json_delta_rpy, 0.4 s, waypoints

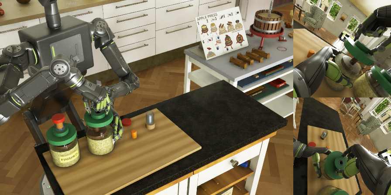R 507 -152 185, -1 0 -100, 78 63 0, 29, tips 15 17 124, 15 76 126, 6 45 63, -10 42 56, -22 41 51. L 505 -145 80, 33 -90 -27, -94 -32 -10, 96, tips 16 16 122, 21 -109 123, 4 -102 125, -13 -99 121, -28 -106 101. Base. Camera 1318 -705 888, -59 59 -56, 71 70 -2

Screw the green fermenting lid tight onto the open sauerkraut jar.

{"right": {"position": {"x": 0.5, "y": 0.4, "z": -3.4}, "rotation": {"roll": 0.0, "pitch": 0.2, "yaw": -0.1}, "grip": 0.14, "thumb": {"thumb_x": 1.0, "thumb_y": 22.6, "thumb_z": -4.7}, "index": {"index_x": 2.1, "index_y": -22.4, "index_z": -5.1}, "middle": {"middle_x": 0.0, "middle_y": 0.1, "middle_z": 0.0}, "ring": {"ring_x": -0.5, "ring_y": -0.4, "ring_z": 0.5}, "little": {"little_x": 0.4, "little_y": 0.0, "little_z": 0.0}}, "left": {"position": {"x": 0.0, "y": -0.4, "z": -0.2}, "rotation": {"roll": 0.1, "pitch": 0.0, "yaw": 0.0}, "grip": 0.96, "thumb": {"thumb_x": -2.9, "thumb_y": -18.7, "thumb_z": 3.2}, "index": {"index_x": 0.1, "index_y": 15.0, "index_z": 4.5}, "middle": {"middle_x": 0.1, "middle_y": 8.8, "middle_z": 0.7}, "ring": {"ring_x": 0.1, "ring_y": 2.9, "ring_z": 1.0}, "little": {"little_x": 0.1, "little_y": 0.0, "little_z": 0.1}}, "base": {"forward": 0.1, "left": 0.1, "turn_left": 0.0}}
